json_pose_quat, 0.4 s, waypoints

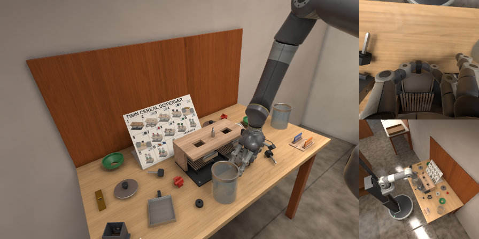R 528 -88 44, 3 3 -100, 0 100 3, 12, tips 0 -19 175, 30 97 176, 0 15 178, -30 95 176. Base. Camera 99 524 678, 76 -44 -48, -53 -84 -8
{"arm": {"position": [0.528, -0.088, 0.044], "rotation": [0.015, -0.001, 1.000, 0.016], "gripper": 0.012, "thumb": [0.000, -0.019, 0.175], "index": [0.030, 0.097, 0.176], "middle": [0.000, 0.015, 0.178], "ring": [-0.030, 0.095, 0.176]}, "base": [0.000, 0.000, 0.000]}

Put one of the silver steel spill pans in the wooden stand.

{"arm": {"position": [0.517, -0.086, 0.087], "rotation": [0.001, 0.101, 0.995, 0.015], "gripper": 0.021, "thumb": [0.000, -0.023, 0.175], "index": [0.030, 0.111, 0.168], "middle": [0.000, 0.021, 0.178], "ring": [-0.030, 0.110, 0.168]}}
